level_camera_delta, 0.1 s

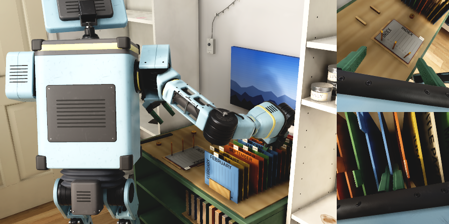R 364 687 1354, -23 91 34, 82 0 57, 4. L -34 640 1678, 63 70 -35, -48 -1 -88, 110. Base. Camera 817, -1 34 94, 100 4 0

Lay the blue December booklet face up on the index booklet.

R500500500500500500496 B500500500
